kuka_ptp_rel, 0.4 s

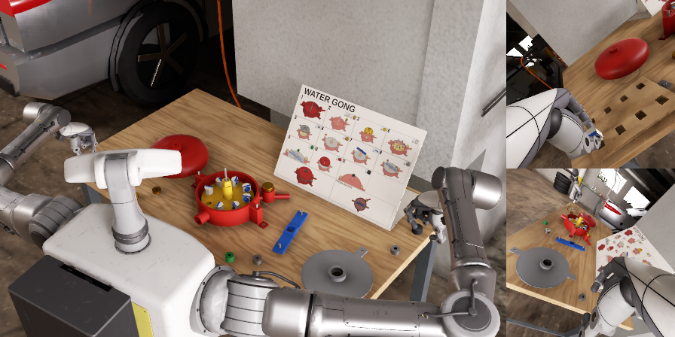R joints 47 78 -33 98 112 -73 -39, 613 -399 175, 0 0 -100, 39 92 0, 24, tips 15 23 122, 17 78 124, 7 47 80, -11 44 72. L joints 6 74 2 84 84 -60 -19, 553 692 52, 0 0 -100, -98 20 0, 3, tips 16 -38 134, 17 -66 135, 7 -48 74, -10 -44 66. Torso joints 676. Base. Camera -535 -661 1273, 66 43 -62, 52 -85 -3

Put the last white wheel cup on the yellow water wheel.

R: PTP_REL {A1 0.06, A2 -0.05, A3 -0.03, A4 -0.03, A5 -0.04, A6 -0.03, A7 0.04}
L: PTP_REL {A1 1.17, A2 1.00, A3 1.05, A4 9.07, A5 6.03, A6 -5.48, A7 -5.95}
L: GRIP(0.0)
